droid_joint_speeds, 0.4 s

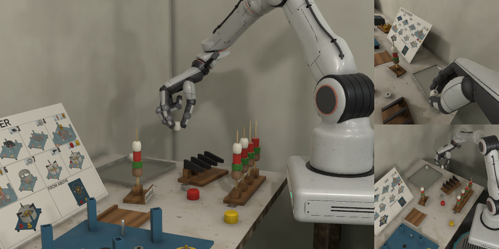R joints 54 34 87 -111 -77 120, 529 -361 168, -5 32 -95, 98 20 1, 16, tips 21 48 177, 34 84 178, 9 87 178, -14 58 87, -31 57 79. Torso joints 530. Base. Camera 278 1291 522, 13 -97 -21, -99 -13 0

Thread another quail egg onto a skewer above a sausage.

[0.05, -0.27, 0.17, 0.00, -0.64, -0.17, 0.99, 0.000, 0.000, 0.000, 0.000, 0.000, 0.000, 0.000, 0.000, 0.000, 0.000, 0.000, 0.000, 0.000, 0.000, 0.000, 0.000, 0.000, 0.000, 0.000]
